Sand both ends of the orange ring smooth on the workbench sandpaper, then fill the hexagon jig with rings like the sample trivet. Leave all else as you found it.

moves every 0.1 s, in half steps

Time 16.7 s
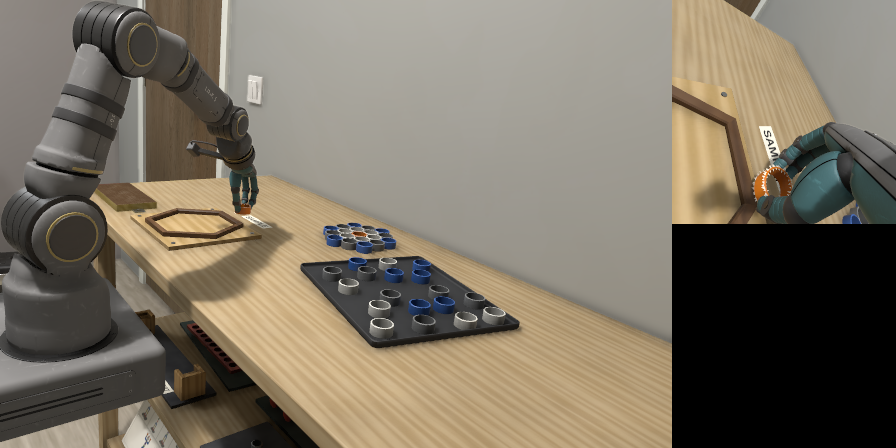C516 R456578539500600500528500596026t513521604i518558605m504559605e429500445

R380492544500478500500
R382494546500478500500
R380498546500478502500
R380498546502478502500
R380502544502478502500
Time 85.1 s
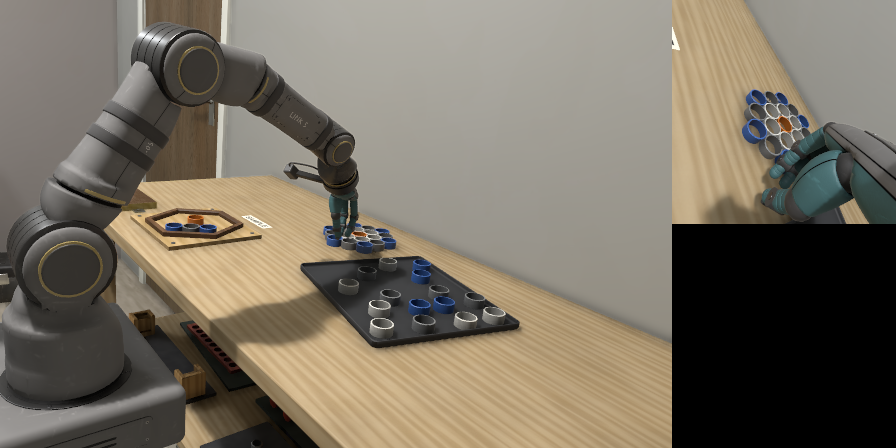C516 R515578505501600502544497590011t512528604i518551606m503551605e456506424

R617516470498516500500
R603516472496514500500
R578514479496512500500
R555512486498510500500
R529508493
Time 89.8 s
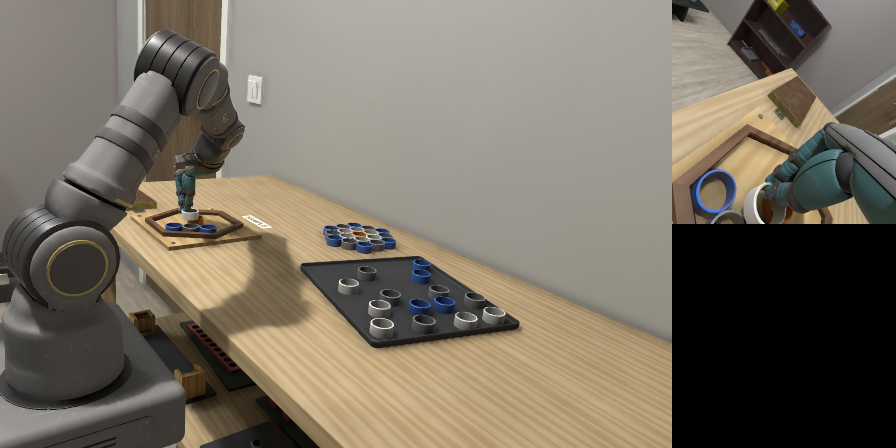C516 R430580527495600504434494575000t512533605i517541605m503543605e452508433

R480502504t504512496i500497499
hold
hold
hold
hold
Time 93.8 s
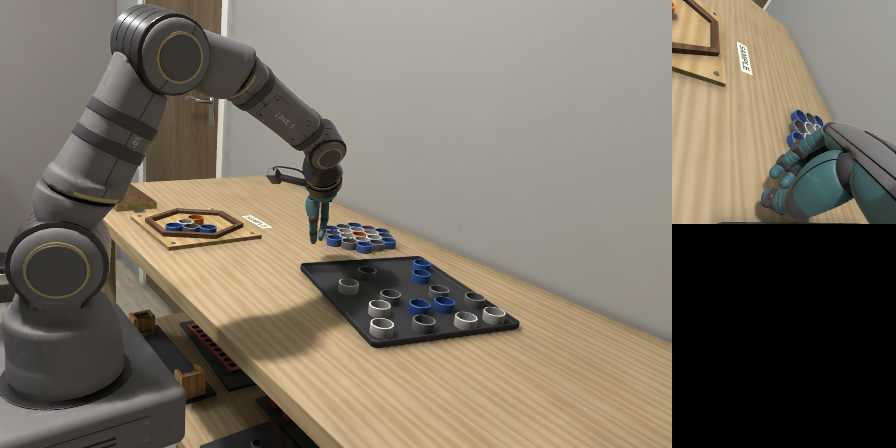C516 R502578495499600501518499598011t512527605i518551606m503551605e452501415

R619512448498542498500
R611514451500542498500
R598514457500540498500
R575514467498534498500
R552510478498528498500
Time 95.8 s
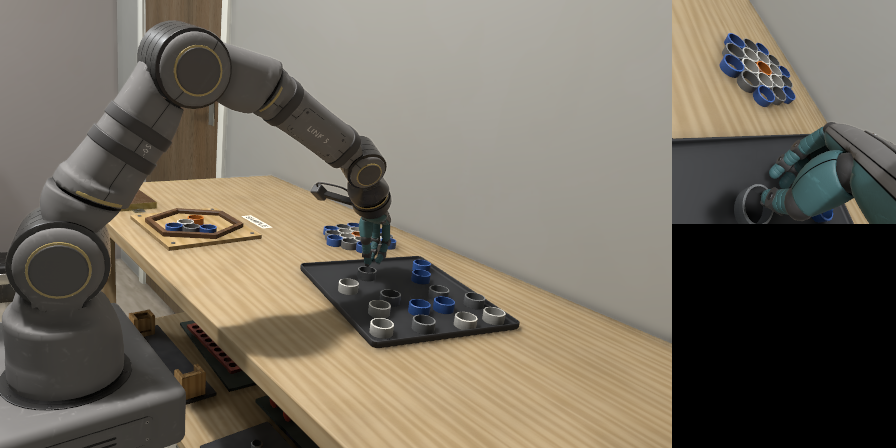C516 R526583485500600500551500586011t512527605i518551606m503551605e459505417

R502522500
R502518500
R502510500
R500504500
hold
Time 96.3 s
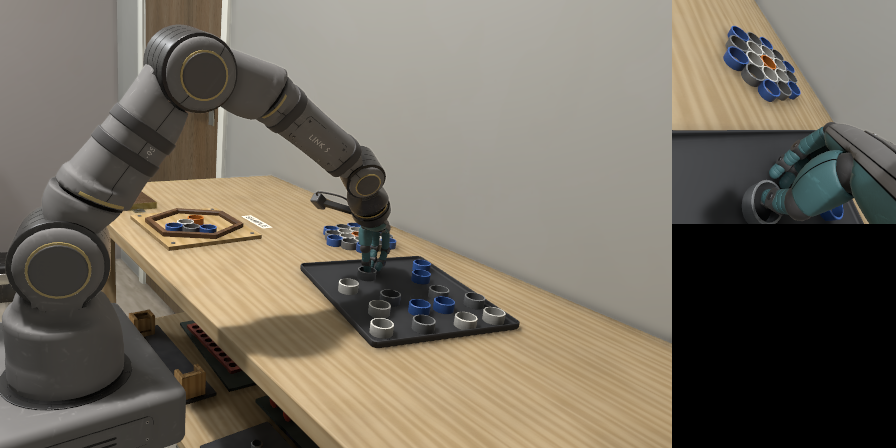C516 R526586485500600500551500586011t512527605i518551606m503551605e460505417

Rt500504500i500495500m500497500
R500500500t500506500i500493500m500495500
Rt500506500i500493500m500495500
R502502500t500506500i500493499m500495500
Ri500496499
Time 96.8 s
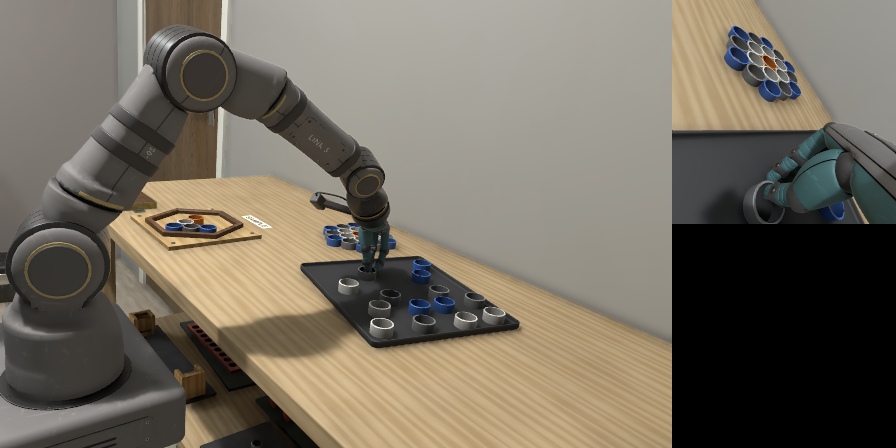C516 R526587485500600500551500586000t513533605i518545606m503546605e460505417

Rt501505498i499494498m500498499
R500500498t501509496i499493497m500498498
Rt501511495m500498498
R500496498
R500484500
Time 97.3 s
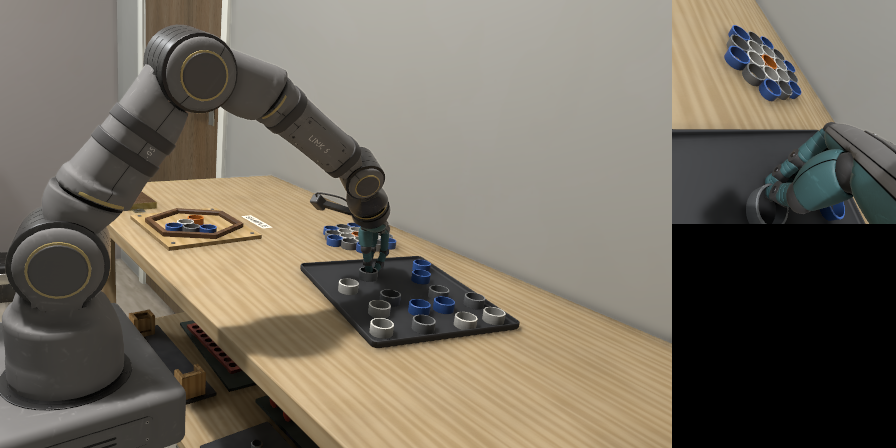C516 R526587485500600500551500586000t511534604i518541605m503544604e460505417

R498468500t503510497
R489460505502496500500
R471462511502492500500
R444472525502488500500
R417478534502484502500
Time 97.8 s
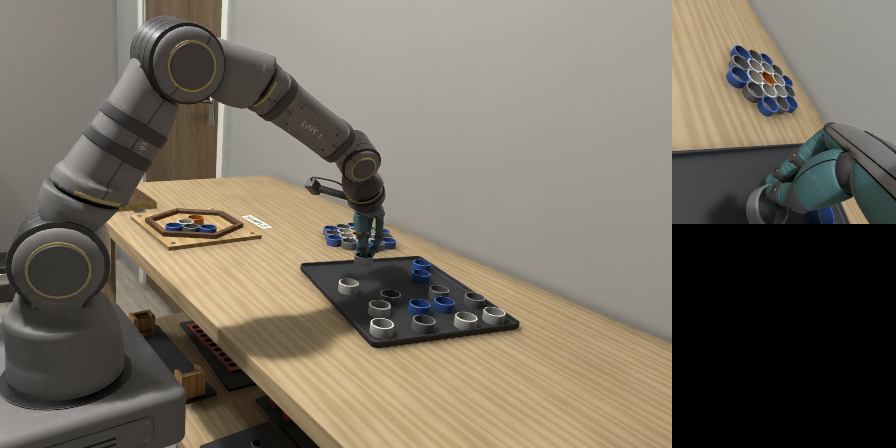C516 R522580487501600501548499588000t511533605i518540605m503544604e456503416

R394484544502482502500
R381486550502482502500
R373488553502482500500
R373490553502482500500
R373492553502482500500
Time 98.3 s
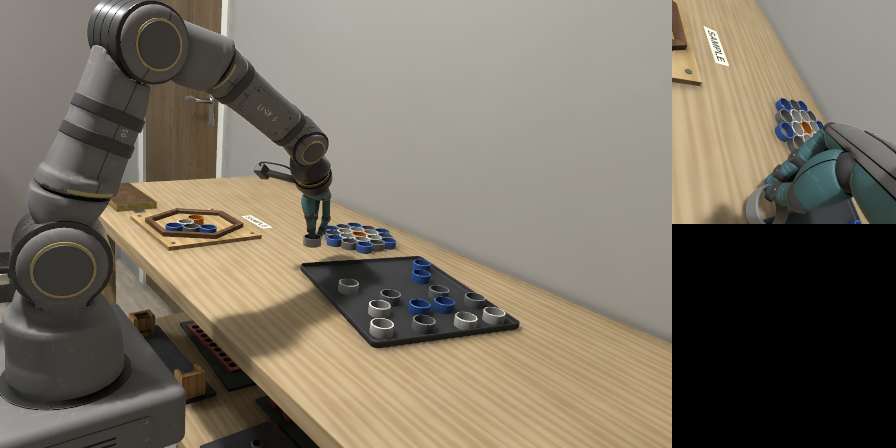C516 R496577497500600502535498594000t511533605i518541605m503544604e445499415

R373496553502482502500
R371496553502480502500
R373498553502480502500t503511496i500497499
R373500553502480500500
R373502553502482500500
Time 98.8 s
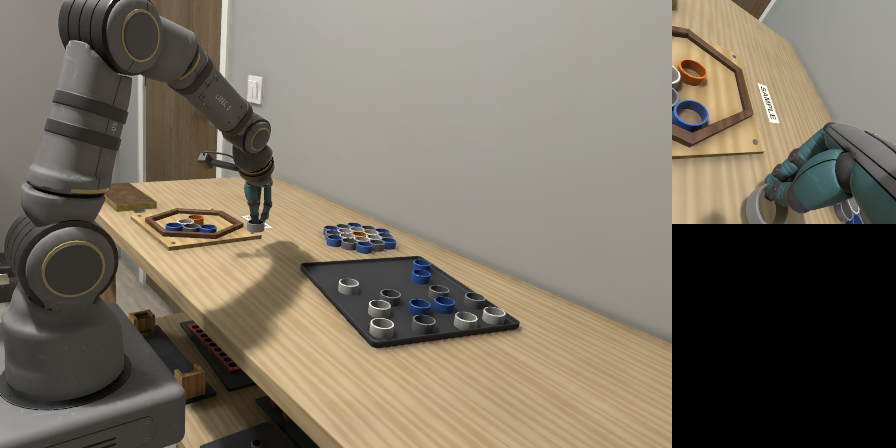C516 R468576509500600504522496598000t512534604i518541605m503544604e438497416

R373504553502482500500
R373504555502482502500
R373508553502482502500
R375508553502482502500
R385510547502482500500
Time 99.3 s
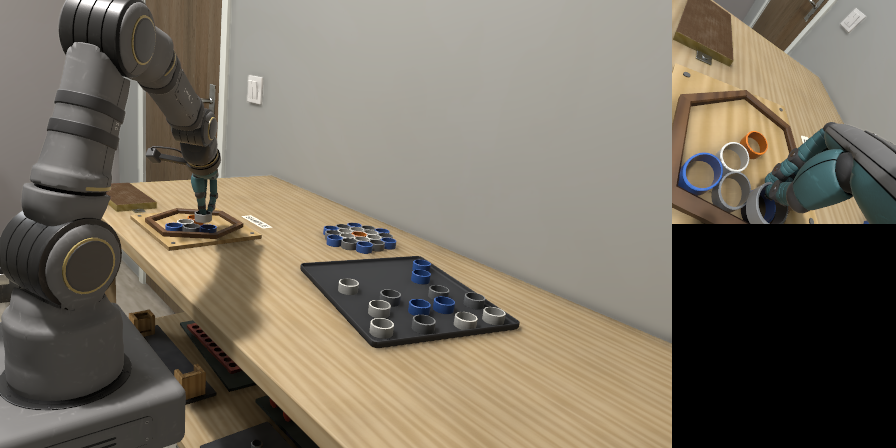C516 R440578521499600505508495600000t512534604i518542605m503544604e435498422

R398510542502482500500
R423510533504484500500
R446508522504488502500
R473504511502492502500
hold
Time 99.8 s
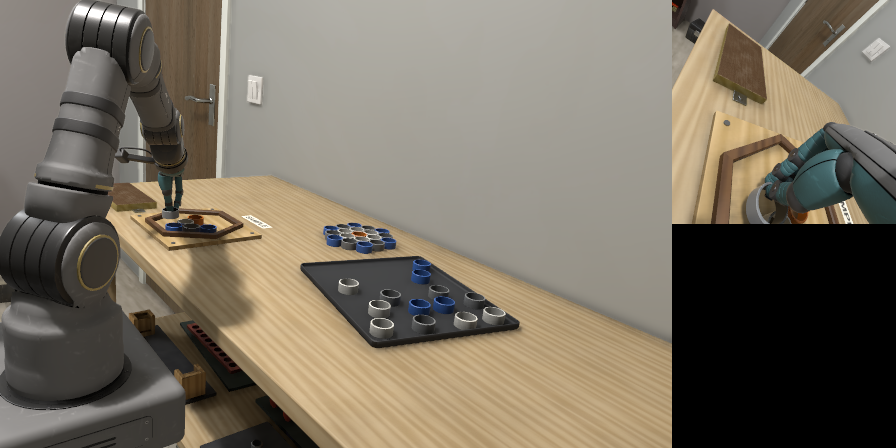C516 R423580528499600506497494600000t512534604i518542605m503544604e433501428

R500500500
hold
hold
Rt504511496i499495498m501498500
hold
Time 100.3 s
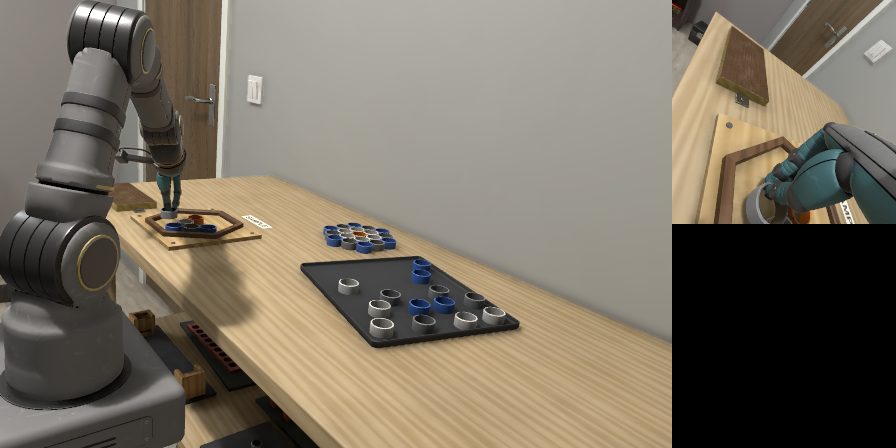C516 R423580528498600506496494600000t512534604i518542605m503545605e434501428

R504498498
hold
hold
hold
R500502500498500496500
R498508502495500494500
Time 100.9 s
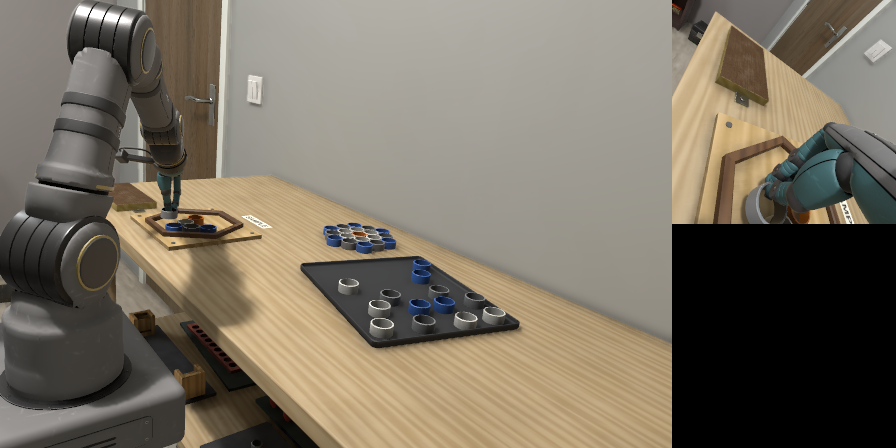C516 R423580528499600506497494600000t512534604i518541605m504545605e434501428

R496516502
R498522500
R502522496
R501520494t503508497i499497499
R503512494t501503499i500499500m500499500
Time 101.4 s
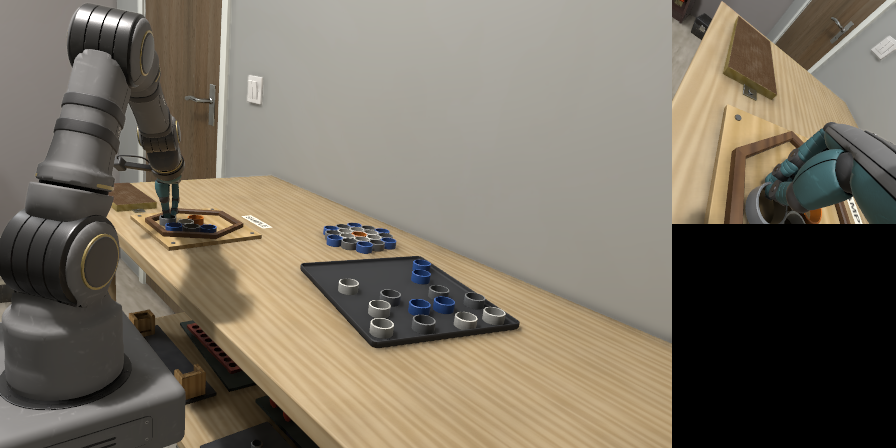C516 R422584528501600504496496600000t512534604i518542605m504545605e433502431

R503508494t500499500i500501500m500501500
Rt500499500i500501500m500502500
Rt500498500i500502501m500503500
Rt500498500i500504501m500503500
Rt501495500i500507500m500506500
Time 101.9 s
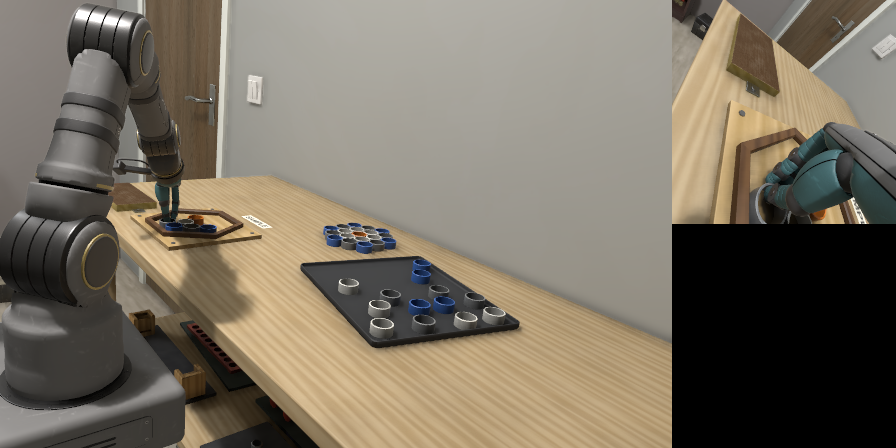C516 R423586527501600504496496600002t512531605i518543606m504547605e433502431

Rt501495500i500512501m500504500
Rt501497500i500507500
hold
R502496500t500501500i500499499
R502482500
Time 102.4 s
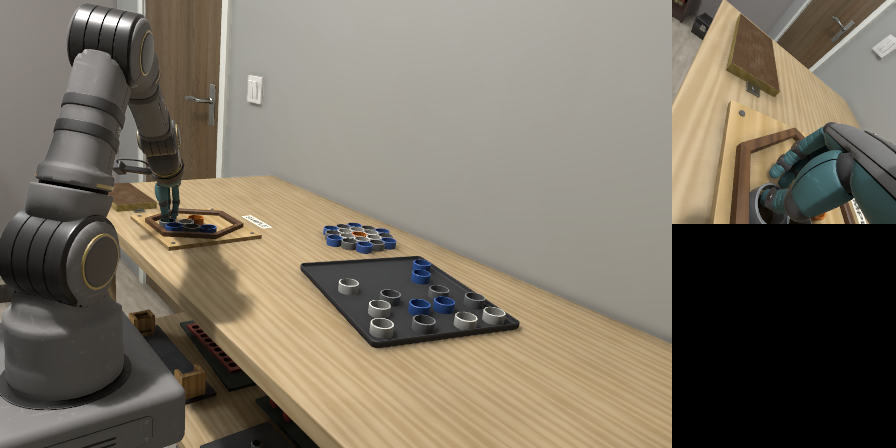C516 R423586527501600504496496600012t513527605i518551606m504551605e433502431

R504468498500502500500
R513460490500506500500
R528462483500512500500
R551472468498520500500
R573480455498524500500
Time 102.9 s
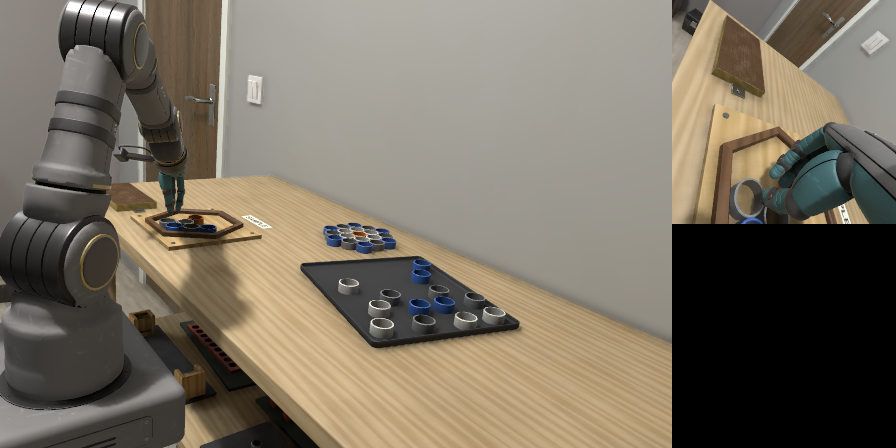C516 R426579525501600504502496600010t513528605i518551605m504551605e432499425

R592486443498526500500
R601490436500526500500
R607492433500528500500
R609496431498528500500
R609496433498528502500
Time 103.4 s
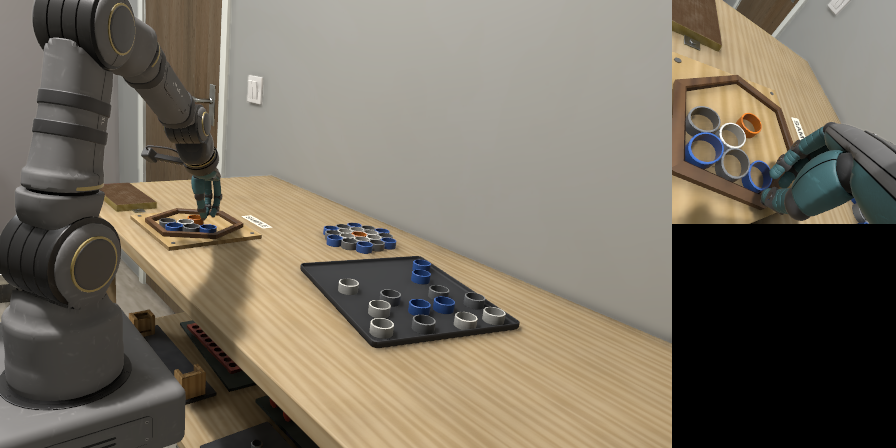C516 R448577511502600503523496597010t513528605i518551605m504551605e431496414

R609498433498526502500
R609500433498526500500
R609500431498526500500
R609502431498526500500
R611502433498526500500
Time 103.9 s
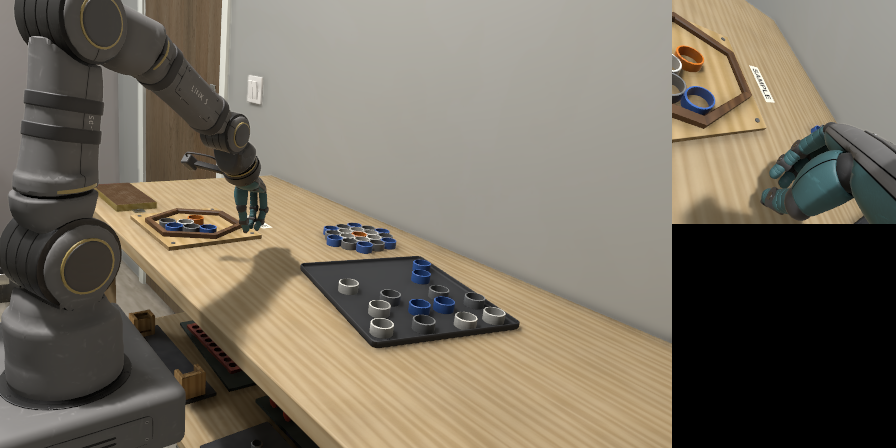C516 R471577497501600502542498591010t513528605i518551605m504551605e431495408

R611506433498528500500
R609508433498528500500
R609510431500528500500
R609510431500526500500
R609512431498526500500
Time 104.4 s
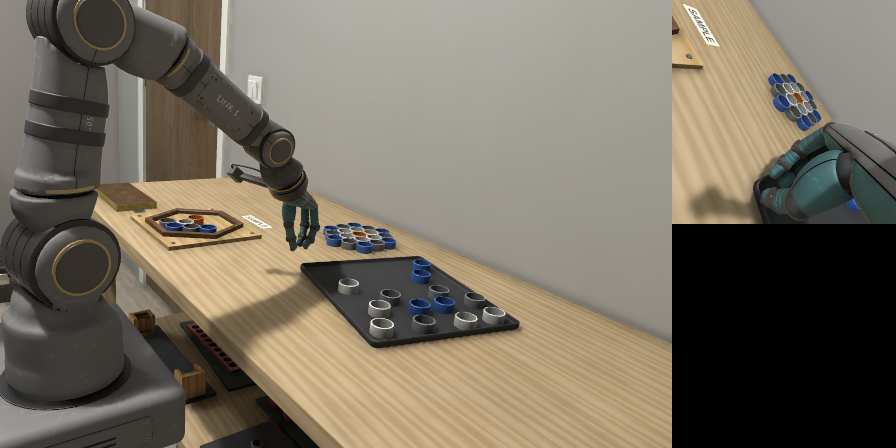C516 R495578482501600501560498580010t513528605i518551605m504551605e434496408

R607512433498526500500
R600514438498528500500
R588512446498526500500
R568512458500524500500
R547510472500518500500
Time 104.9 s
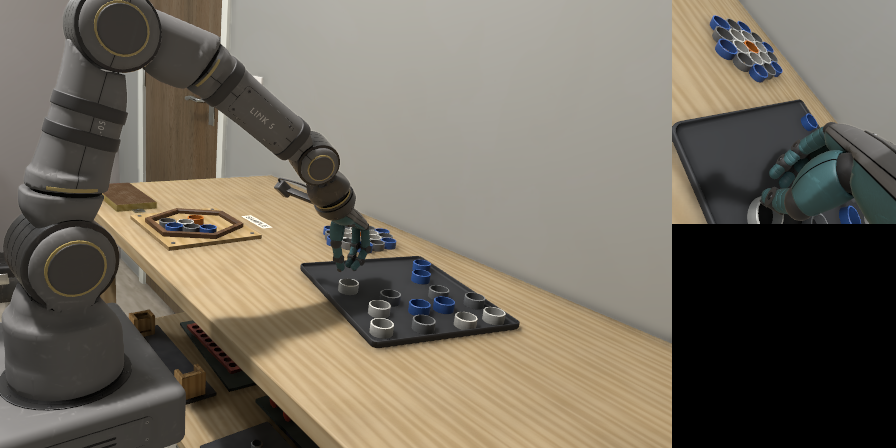C516 R516581469500600500574500567010t513528605i518551605m504551605e441497412

R526506485
hold
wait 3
R500500500
R498500500
hold
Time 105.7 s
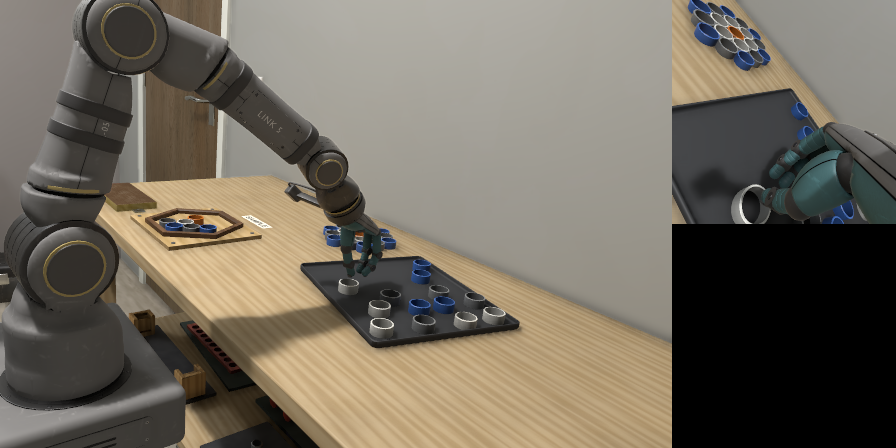C516 R519582467500600500577500564010t513528605i518551605m504551605e442497412

hold
R500500500
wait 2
R502508500
R502518500
R502524500
R502522500
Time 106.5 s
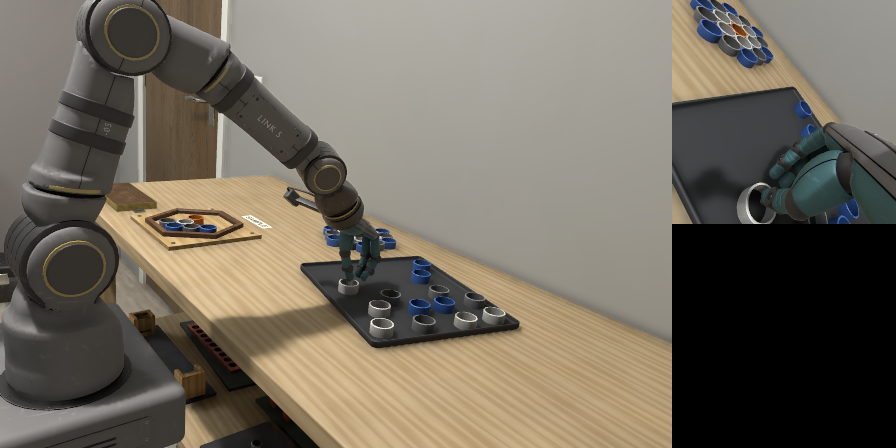C516 R518584467500600500577500564010t513528605i518551605m504551605e443498413

R502516500500502500500
R502510500
hold
hold
Rt500503500i500497500m500497500
R500502500t500505500i500495500m500495500
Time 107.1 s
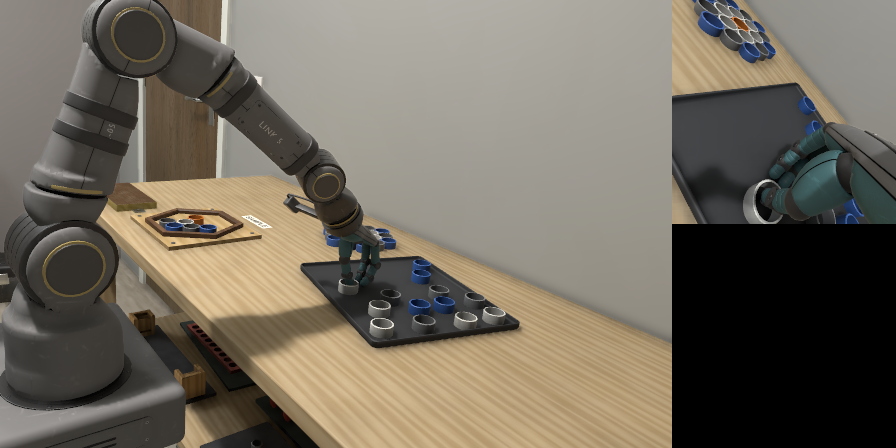C516 R519587467500600500578500563010t513528605i518550605m504551605e444498414

Rt500505500i500495500m500495500
Rt500505500i500494500m500495500
Rt500505500i500495500m500495500
Rt500504499i500497499m500498499
Rt501508497i499495497m500498498
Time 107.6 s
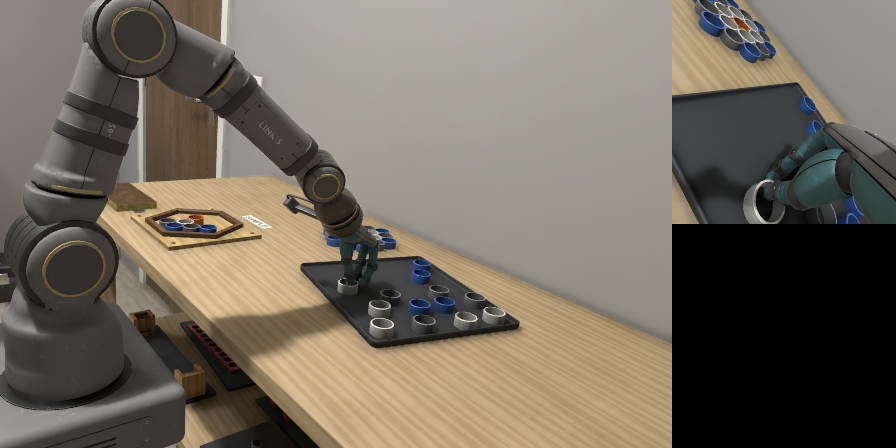C516 R519587467500600500578500563000t513534605i518544606m504544606e444498414

Rt501510496i499494497m500498498
R502498500
R502484500i500493498m500497499
R500470500
R489460509500496500500
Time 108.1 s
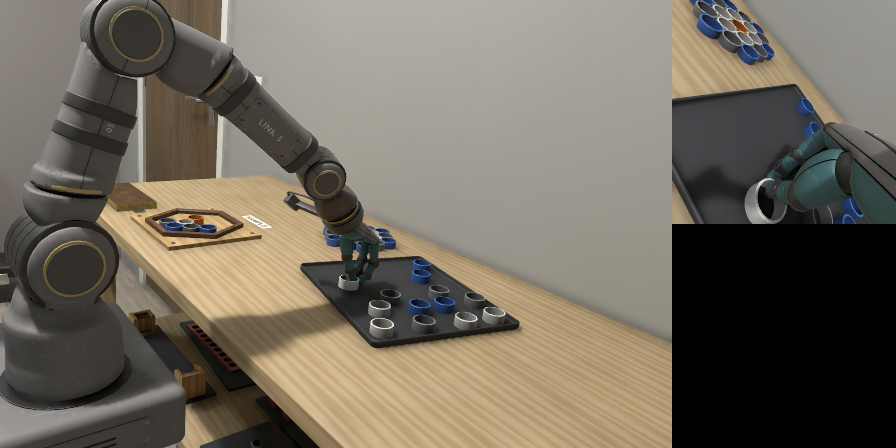C516 R519585468500600500578500563000t513535604i518544606m504544605e443498413

R476462521500494500500
R452470540500490500500
R432476556502490500500
R413484570502488500500
R402486580502488500500
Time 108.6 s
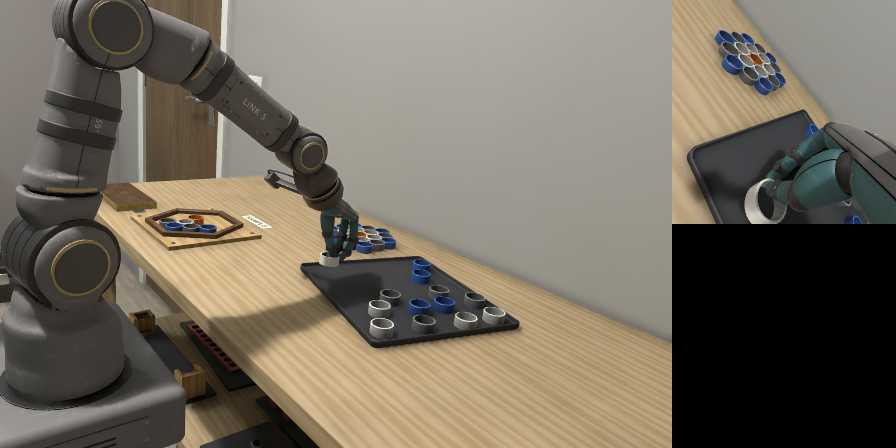C516 R508578476501600501573499568000t513535604i518544606m504544605e437496411

R397490584502486500500
R395490587502486500500
R393494587504486500500
R395496587504488500500
R395498587504488500500
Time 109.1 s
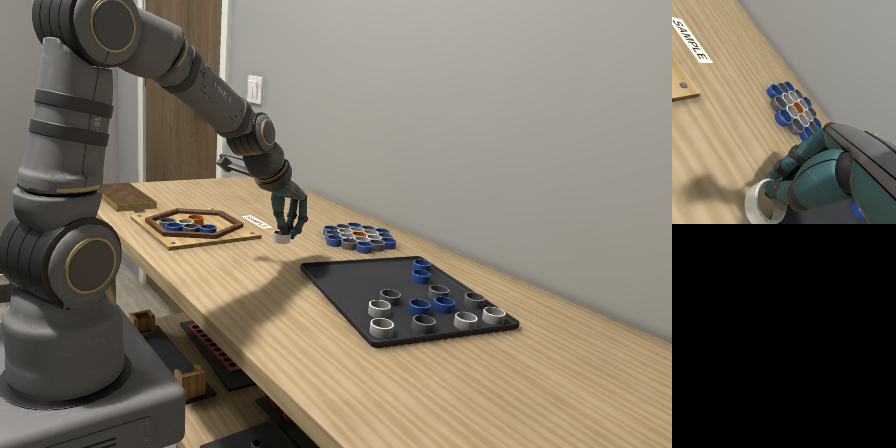C516 R485577495501600503566497575000t513535604i518544606m504544605e433496412

R395500587502488500500
R395504587502486500500
R395506587502486500500
R395508587504488500500
R397508586504488500500
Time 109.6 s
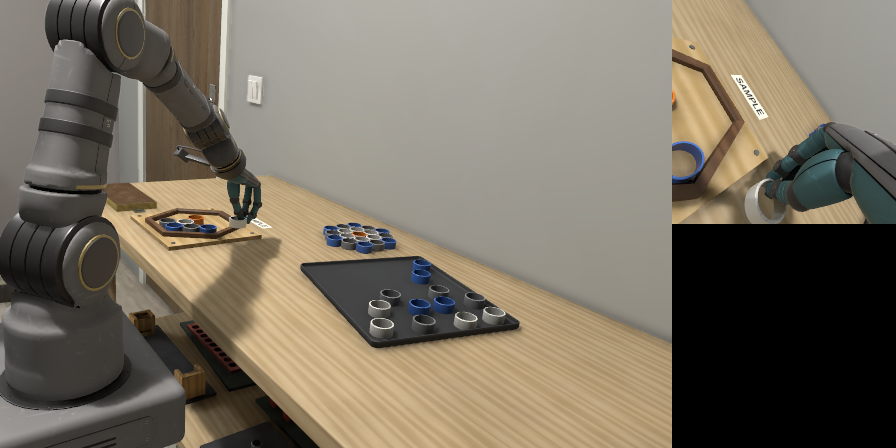C516 R461577514502600504558496581000t513535604i518544606m504544605e433498420

R404510579504488500500
R417510570504486500500
R437512551502488500500
R456510535502490500500
R476506519
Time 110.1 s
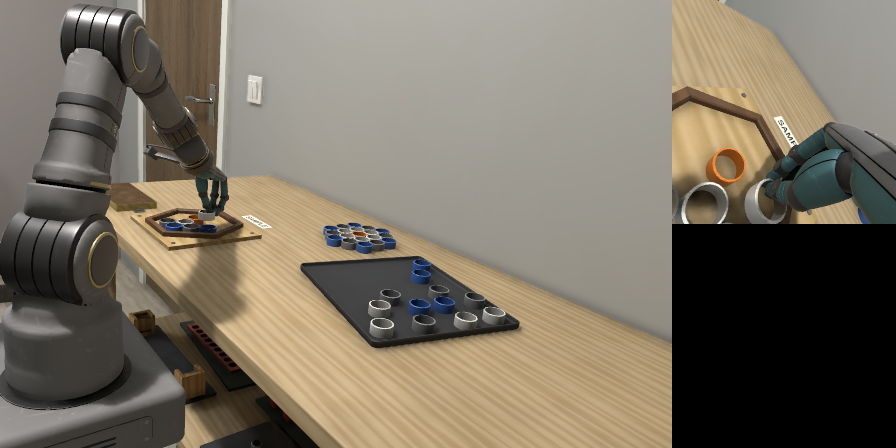C516 R444580529502600506551494586000t513535604i518544606m504544605e431502431

hold
hold
hold
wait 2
R504498498
R506496497
